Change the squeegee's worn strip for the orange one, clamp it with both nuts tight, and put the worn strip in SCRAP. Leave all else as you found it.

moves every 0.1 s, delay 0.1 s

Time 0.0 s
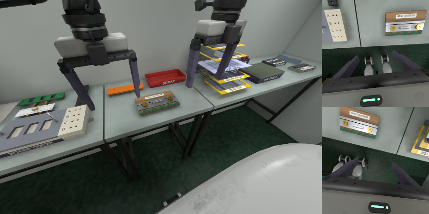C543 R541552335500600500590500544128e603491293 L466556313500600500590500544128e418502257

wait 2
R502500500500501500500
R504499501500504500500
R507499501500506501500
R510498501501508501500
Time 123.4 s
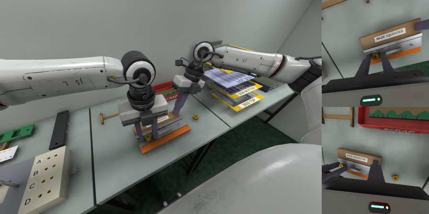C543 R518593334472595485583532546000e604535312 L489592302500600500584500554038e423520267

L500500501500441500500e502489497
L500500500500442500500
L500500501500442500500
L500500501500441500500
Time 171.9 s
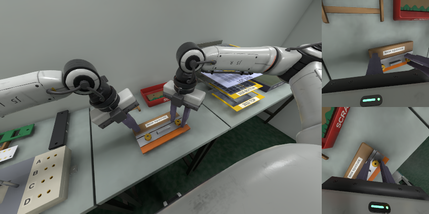C543 R519592319500600501592501462037e595530318 L478593312527595516582468548000e400531255

R500500501500441500500e500501500
R500500500500441500500
R500501500500441500500
R500501500500441499500
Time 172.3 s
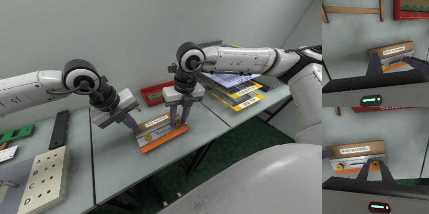C543 R519592319500600500588500547037e595531318 L478593312527595516582468548000e400531255

R500500501500441499500e499500501
R500500501500445500483
R499500501500466500500
R500501500500488500500
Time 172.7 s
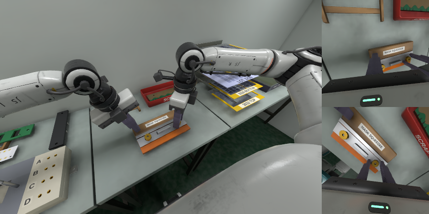C543 R519592319500600500526500597037e594532318 L478593312527595516582468548000e400531255

hold
hold
hold
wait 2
R500500500500525500500
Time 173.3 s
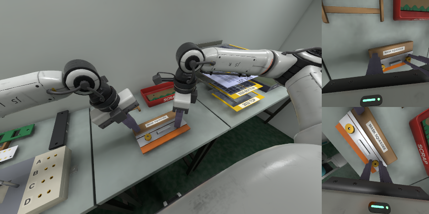C543 R519592319500600500521500598026e594532318 L478593312527595516581468548000e400531255

R500500500500549500500
R500500500500558500500e499496500
R500500500500559500500
R500500500500559500500
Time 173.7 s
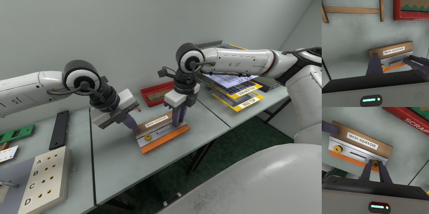C543 R519593319500600501585500552026e594532318 L478593311527595516582468548000e400531255

R500500500499559500500e501495499
R500500500499559500500
R499500500500559500500
R499500501500559500500
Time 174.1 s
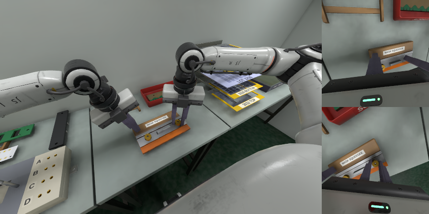C543 R519592319500600500597500477025e594530318 L478593312527595516582468548000e400531255

R500501501500558501500
R500501501500558500500e501496499
R500500501500559500500
R500501501500559500500
